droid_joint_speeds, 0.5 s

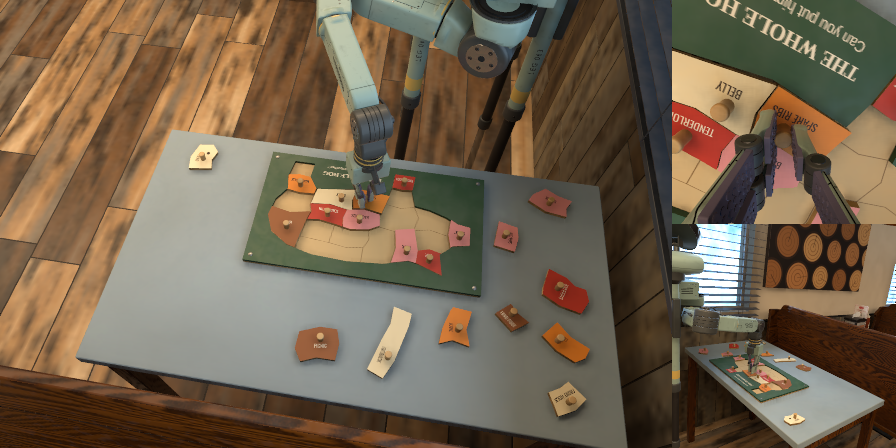R joints 108 99 -97 136 -88 79 1, 481 -221 44, 0 0 -100, -44 90 0, 12. Torso joints 605. Base. Camera 1175 -182 1069, -51 -8 -86, -16 99 0

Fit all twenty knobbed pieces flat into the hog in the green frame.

[0.01, -0.01, -0.02, -0.01, -0.02, -0.01, 0.00, 0.93, 0.000, 0.000, 0.000, 0.000]
